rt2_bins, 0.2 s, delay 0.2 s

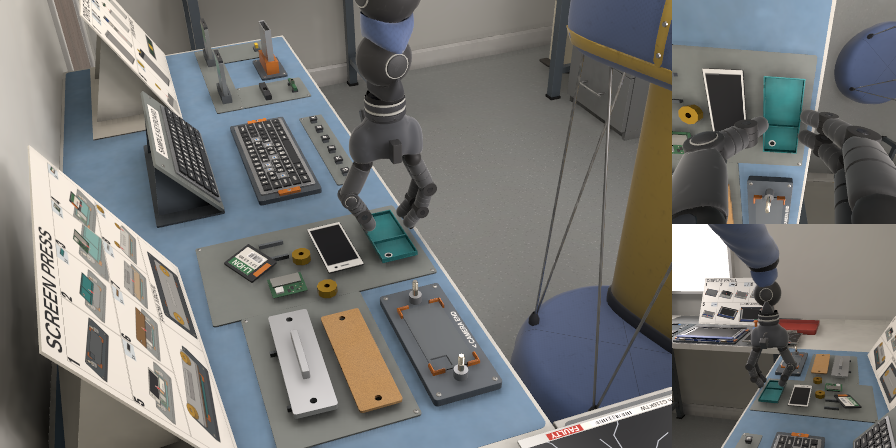R 696 -1 49, 0 -1 -100, -97 23 0, 41, tips 0 -33 177, 15 31 178, -15 31 178. Camera 1212 802 703, -38 -73 -57, -86 50 -7

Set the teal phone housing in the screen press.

0 128 128 124 128 128 128 186 128 128 128 128 128 128 128 128 128
